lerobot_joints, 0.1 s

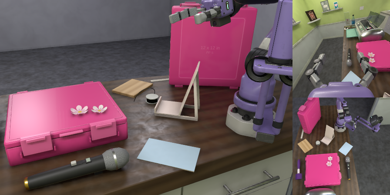R joints -55 -49 140 4 12 -172, 183 231 349, 61 76 -23, 75 -65 -13, 82. Camera 43 792 435, 33 -84 -42, -93 -37 0
{"j1.pos": -55.2, "j2.pos": -49.2, "j3.pos": 140.3, "j4.pos": 4.1, "j5.pos": 12.4, "j6.pos": -172.5, "grip.pos": 100}

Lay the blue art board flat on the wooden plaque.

{"j1.pos": -55.2, "j2.pos": -49.2, "j3.pos": 140.3, "j4.pos": 4.1, "j5.pos": 12.4, "j6.pos": -172.5, "grip.pos": 100}
